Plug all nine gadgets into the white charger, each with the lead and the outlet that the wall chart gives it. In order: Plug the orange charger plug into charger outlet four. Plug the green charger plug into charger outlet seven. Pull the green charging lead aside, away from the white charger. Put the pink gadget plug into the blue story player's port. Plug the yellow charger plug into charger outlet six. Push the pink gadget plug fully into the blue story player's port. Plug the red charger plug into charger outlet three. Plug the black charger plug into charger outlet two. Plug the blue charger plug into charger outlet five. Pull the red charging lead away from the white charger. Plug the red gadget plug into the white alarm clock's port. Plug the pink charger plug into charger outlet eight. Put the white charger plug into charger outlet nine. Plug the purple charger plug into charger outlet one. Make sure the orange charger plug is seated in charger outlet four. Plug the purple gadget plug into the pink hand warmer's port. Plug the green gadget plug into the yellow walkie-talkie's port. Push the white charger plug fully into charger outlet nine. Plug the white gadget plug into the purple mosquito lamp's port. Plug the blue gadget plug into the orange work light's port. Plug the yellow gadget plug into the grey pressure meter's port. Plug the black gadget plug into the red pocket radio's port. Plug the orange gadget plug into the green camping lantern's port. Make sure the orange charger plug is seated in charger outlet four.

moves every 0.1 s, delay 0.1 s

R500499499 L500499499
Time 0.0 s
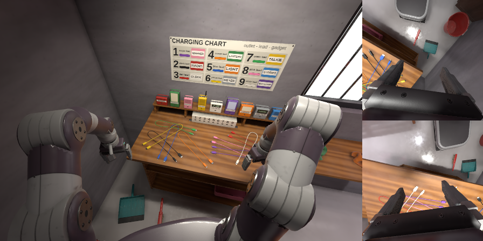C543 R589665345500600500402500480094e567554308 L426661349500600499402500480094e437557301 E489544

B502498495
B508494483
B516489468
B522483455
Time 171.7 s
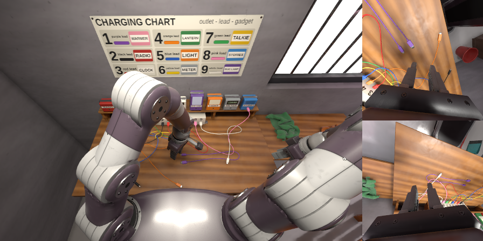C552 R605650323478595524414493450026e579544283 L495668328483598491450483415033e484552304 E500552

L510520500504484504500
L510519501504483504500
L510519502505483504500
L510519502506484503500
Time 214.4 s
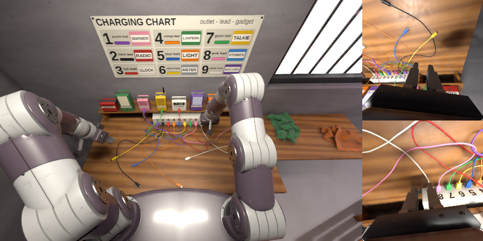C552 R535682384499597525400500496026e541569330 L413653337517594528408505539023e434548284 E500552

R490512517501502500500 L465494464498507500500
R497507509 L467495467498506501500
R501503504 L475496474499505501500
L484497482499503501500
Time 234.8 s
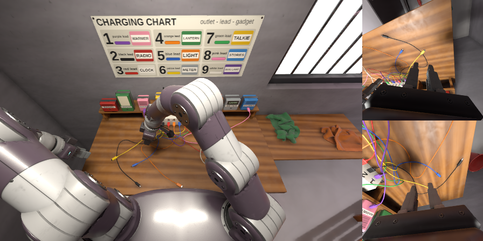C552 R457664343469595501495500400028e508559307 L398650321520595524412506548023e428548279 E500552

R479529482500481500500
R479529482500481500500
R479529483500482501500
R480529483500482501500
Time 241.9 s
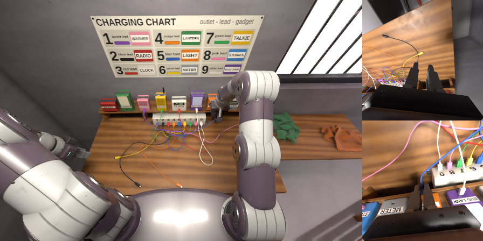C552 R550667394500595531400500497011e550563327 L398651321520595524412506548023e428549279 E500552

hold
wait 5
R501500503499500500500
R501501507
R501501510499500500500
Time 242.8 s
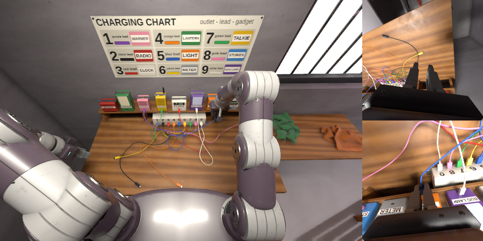C552 R550668395500595530400500497011e550565328 L398651321520595524412506548023e428549279 E500552

R501500511499500500500
R501500510
R500500508
R500498508500500500500
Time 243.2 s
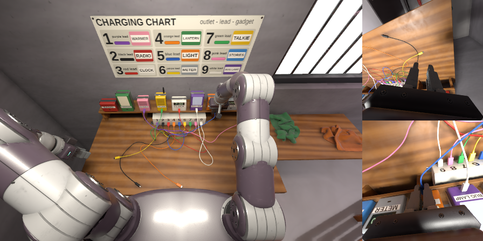C552 R550668400500596528400500497011e550569330 L398651321520595524412506548023e428549279 E500552

R501498510
R501498510
R501498510
R501498510
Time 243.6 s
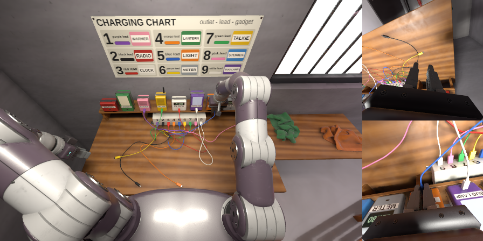C552 R550668403500596526400500497011e550571333 L398650321520595525412506548023e428549280 E500552

hold
hold
R501499502502500500500
R501499498501500500500
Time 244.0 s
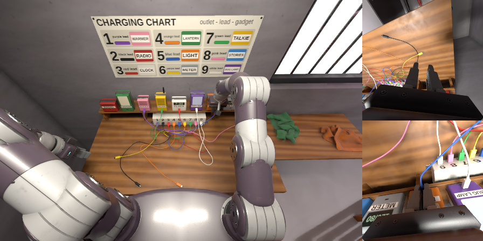C552 R550668403500596527400500497011e550571332 L398650321520595525412506548023e428549279 E500552

R501499498500500500500
hold
R501499498
hold
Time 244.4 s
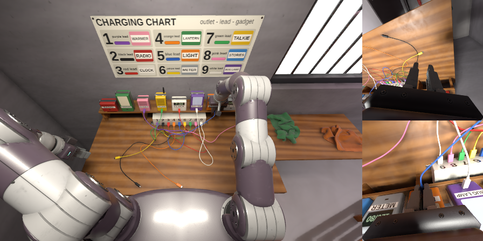C552 R550668402500596527400500497011e550570331 L398651321520595524412506548023e428549278 E500552

R501499498500500500510
hold
hold
hold
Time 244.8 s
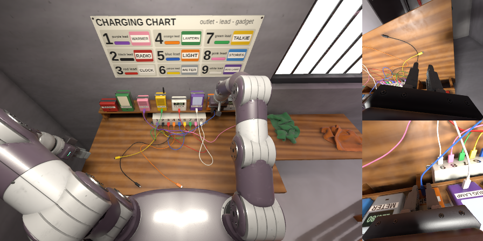C552 R550668402500596527400500497021e550570331 L398651321520595524412506548023e428549279 E500552

hold
R500496497
R500492493
R501485486
R501480479
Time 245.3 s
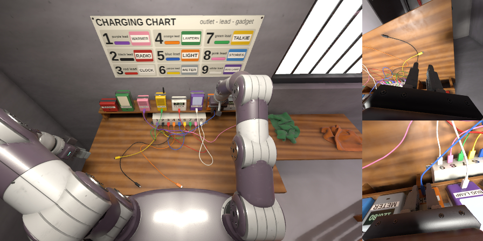C552 R550666399500596527400500497021e550566328 L398651321520595524412506548023e428549278 E500552

R501477471
R501477464
R501482458
R501489455
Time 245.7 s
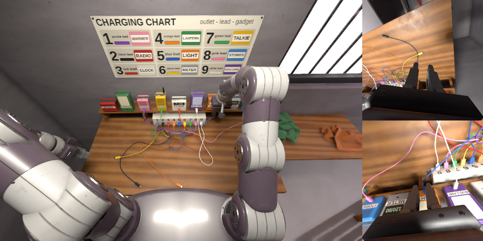C552 R550656386500596528400500497021e550553317 L398651321520595524412506548023e428549279 E500552

R501497454
R501505454
R501512457
R501516461
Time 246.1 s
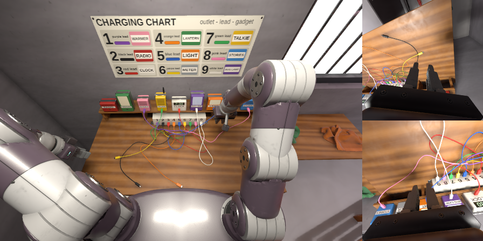C552 R551656367500596528400501497021e550545309 L398651321520595524412506548023e428549279 E500552

R501514471
R501509481
R501504490
hold
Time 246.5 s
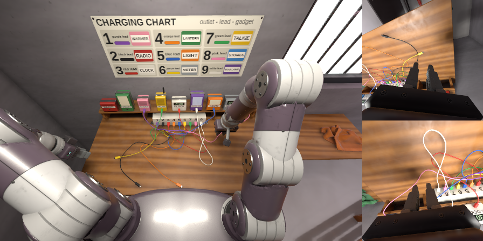C552 R551662356500596527400501497021e550545308 L398651321520595524412506548023e428549279 E500552

R501500499
hold
B500501500
B499509502
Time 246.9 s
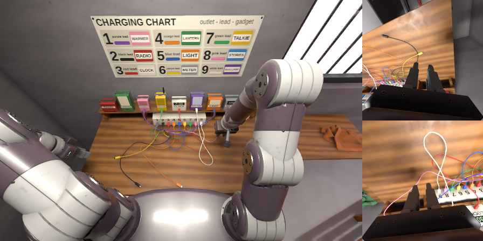C552 R551662356500596527400501497021e550545308 L398650321520595524412506548023e428549279 E500552

B497523504
B497531506
B497529506
B498517503
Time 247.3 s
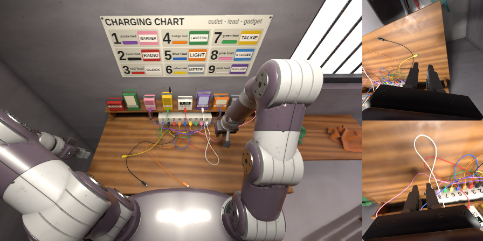C552 R551662356500596527400501497021e552545308 L398651321520595525412506548023e429549279 E500552

hold
hold
hold
hold
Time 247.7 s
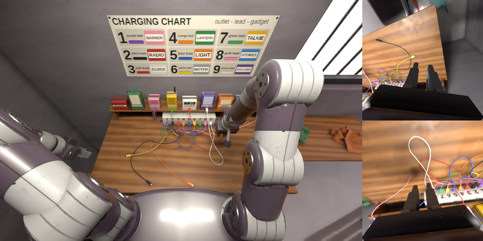C552 R551662356499596527400500497021e549545308 L398650321519595524412505548023e427549279 E500552

L494502499500500499500
hold
hold
hold
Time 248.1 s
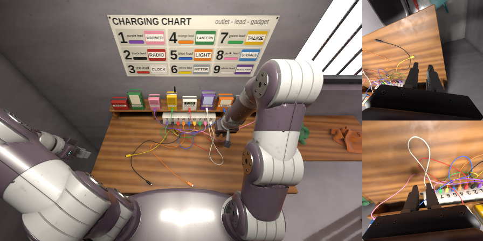C552 R551662356500596527400501497021e551545308 L398651321520595524412506548023e429549279 E500552

hold
R493499498500497500505
R482499497500494500508
R469499496500490500500
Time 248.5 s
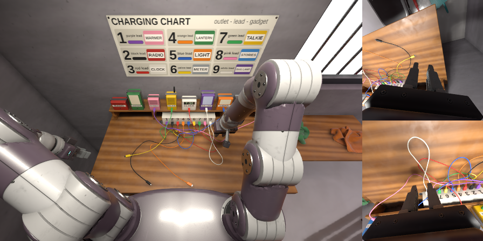C552 R547662355499596527400501493029e549545308 L398651321520595524412506548023e428549279 E500552

R458498495501486500500
R451498494501483501500
R448498494500482501500
R446498494500482501500
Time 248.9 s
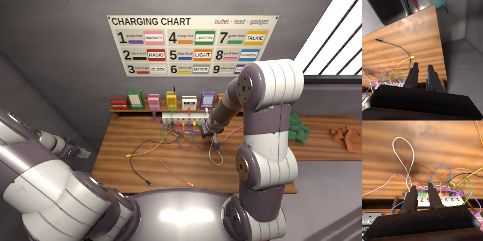C552 R527662353493596526405501469029e539545307 L398651321520595524412506548023e428549279 E500552

R446497494500482501500
R446497494501482501500
R447497494501482501500
R446497494500482501500
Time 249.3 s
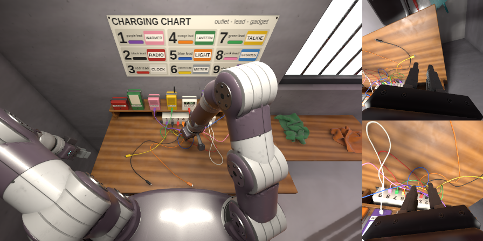C552 R504662350486596524417501444029e528547305 L398651321520595524412506548023e428549279 E500552

R446497494500482502500
R446498494500482502500
R447498494500482501500
R448500494500482501500
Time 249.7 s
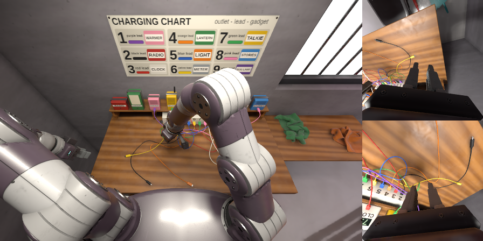C552 R481662347480596519435501424029e518551304 L398651321520595524412506548023e428549279 E500552

R448502493500482502500
R451509494500482502500
R454517495500482502500
R456524495500482502500
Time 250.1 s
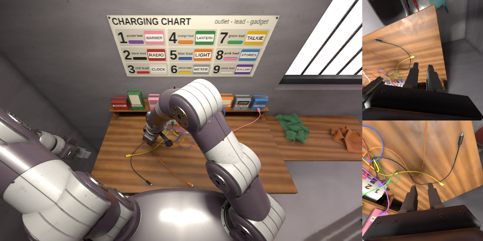C552 R459667345475596512458500409029e506559306 L398651321520595524412506548023e429549279 E500552

R457529494500482502500
R459530495501482502500
R459530495501482502500
R461529495500483502500
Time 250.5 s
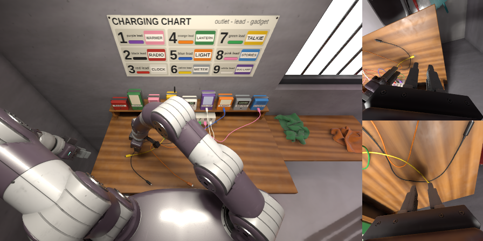C552 R440680343472596505484500401029e495576309 L398651321520595524412506548023e429549279 E500552

R463527495500484502500
R472520496500488502500
R484512498500493501500
R492505499501496501500
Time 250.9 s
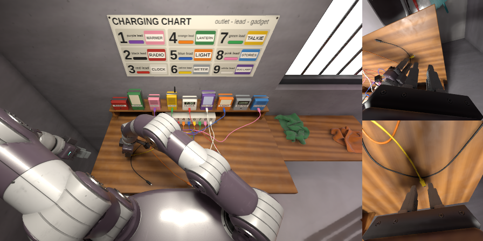C552 R428690341471596498503499400029e488591309 L398651321520595524412506548023e429549279 E500552

hold
hold
hold
hold
R501504499500500500497
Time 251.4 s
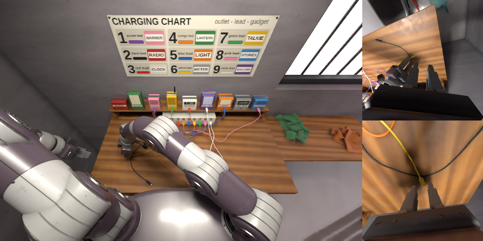C552 R427690341470595499504500400029e488592309 L398651321520595524412506548023e429549279 E500552

R501510499500500501495
R501514500
R501516500
R501513499
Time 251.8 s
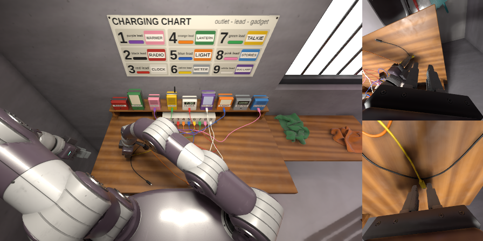C552 R427695341470595499504500400024e487596310 L398651321520595524412506548023e429549279 E500552

R501507499
R501502499
hold
R501502499500500500476
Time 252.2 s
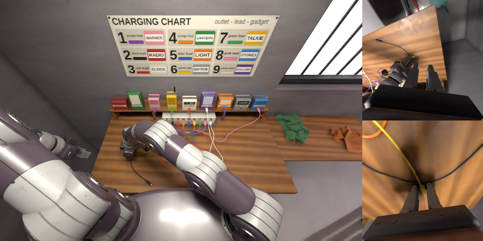C552 R426697341469595499504500400024e487598311 L398651321520595524412506548023e428549279 E500552

hold
hold
hold
hold
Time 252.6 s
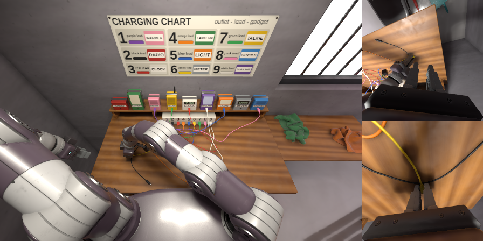C552 R426697341469595498504500400012e487598311 L398651321520595524412506548023e429549279 E500552

hold
R501498500
R502492500
R504479500500503500500
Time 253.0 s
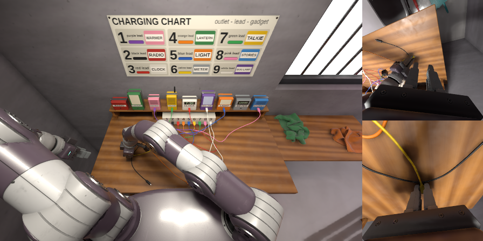C552 R427696341469595499504500400012e487596310 L398651321520595524412506548023e429549279 E500552

R509468500500506500500
R517463501500509500500
R526464503500513499500
R537474505499515499500
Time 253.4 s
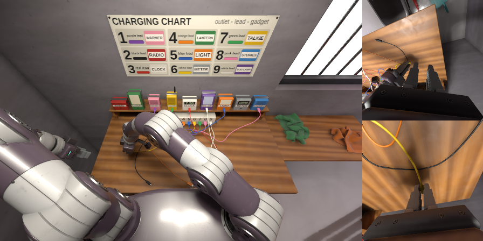C552 R434682343469595504490500401012e492580309 L398651321520595524412506548023e429549279 E500552

R546484507499515499500
R552490509500515499500
R554493508500515499500
R554494508500515499500
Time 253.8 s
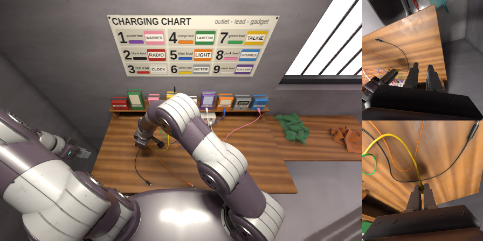C552 R455677347471595510467500406012e503568310 L398651321520595524412506548023e429549279 E500552

R554495508500515499500
R555495508500516500500
R555495508500516500500
R556495508500516499500
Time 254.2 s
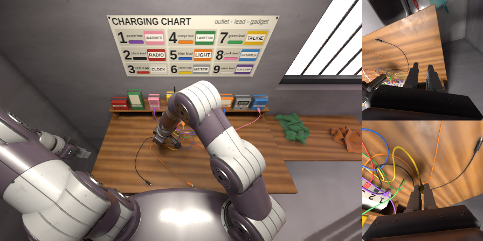C552 R478674351473595517446500416012e515561312 L398651321520595524412506548023e428549279 E500552

R555495507500515499500
R555495507500515499500
R556496507499516499500
R554496507500516499500
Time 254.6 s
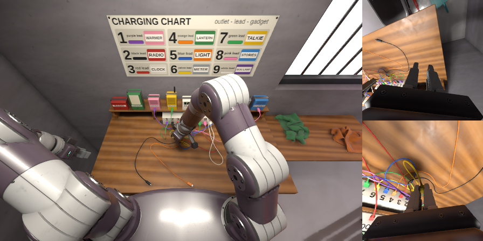C552 R501672356478595522428499431012e528557312 L398651321520595524412506548023e428549279 E500552

R554496508500515499500
R555496507500515499500
R555495508500516499500
R555495508500516499500
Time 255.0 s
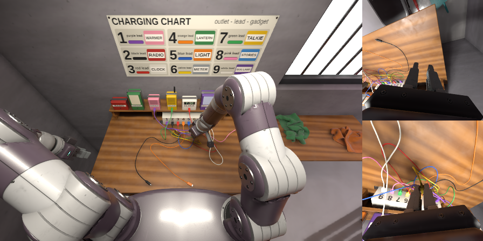C552 R524670360484595526414499449012e540554312 L398651321520595524412506548023e428549279 E500552

R555496508500516499500
R554495508500516499500
R554495507500516499500
R554495508501516499500
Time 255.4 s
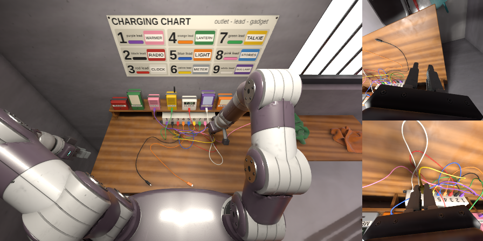C552 R548668364490595529404499471012e552553313 L398651321520595524412506548023e428549279 E500552

R553495508501515499500
R552495508500515500500
R547495507500514500500
R537496505500511499500
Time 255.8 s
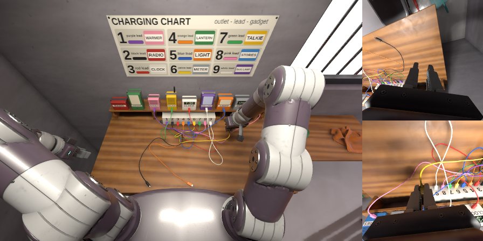C552 R569665368497595531400499492012e562553314 L398651321520595524412506548023e428549279 E500552

R523497502500507499500
R512497500
hold
R501499500
